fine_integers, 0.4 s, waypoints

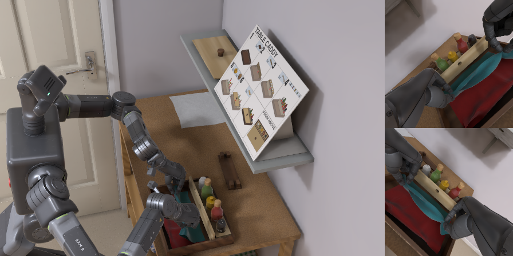R 455 -245 87, -2 9 -100, 98 22 0, 0, tips 16 39 123, 17 53 123, 7 45 63, -10 43 56, -22 42 51. L 467 -68 70, -2 -9 -100, -98 20 0, 0, tips 15 -39 125, 16 -53 126, 6 -45 63, -10 -43 56, -22 -42 51. Base. Camera 142 -1325 1468, 22 73 -64, 96 -28 2
45497,-24492,8706,-19189,-23969,-880,0,1573,3862,12254,1677,5277,12311,682,4530,6299,-961,4258,5609,-2169,4154,5122,46711,-6843,7049,19489,-23771,856,0,1513,-3884,12494,1625,-5348,12598,618,-4514,6282,-1003,-4309,5581,-2195,-4191,5103,0,0,0

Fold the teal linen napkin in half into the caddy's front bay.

42865,-24553,5746,-19207,-24042,-775,57,1585,4704,11950,1793,4547,12004,678,4533,6292,-970,4281,5594,-2077,3994,5297,44645,-6823,4824,19387,-23923,853,0,1626,-5228,12027,1834,-4032,12101,618,-4519,6279,-1017,-4337,5561,-2160,-4190,5103,37,3,-6
